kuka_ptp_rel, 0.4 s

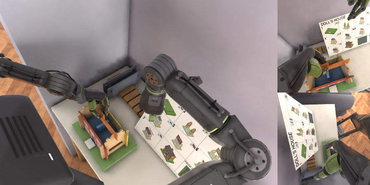R joints 105 43 -77 112 104 -103 -123, 437 -160 1123, 66 18 -73, -70 -19 -69, 96, tips 15 -12 123, 24 106 124, 7 106 125, -10 40 66, -21 39 59. L joints 94 47 -98 129 66 -50 74, 377 27 984, -22 -32 -92, -90 44 6, 8, tips 15 -34 124, 24 -56 125, 6 -57 125, -10 -43 56, -22 -42 51. Torso joints 424. Base. Camera 7 -214 1744, 56 16 -81, 36 -93 7

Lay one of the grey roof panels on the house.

L: GRIP(17.5)
L: SET_thumb({thumb_x -0.1, thumb_y 0.4, thumb_z -0.1})
L: SET_index({index_x -0.1, index_y -2.9, index_z -0.1})
L: SET_middle({middle_x 0.0, middle_y -3.1, middle_z 0.0})
L: SET_ring({ring_x 0.1, ring_y 1.8, ring_z 5.1})
L: SET_little({little_x 0.9, little_y 4.2, little_z 6.9})
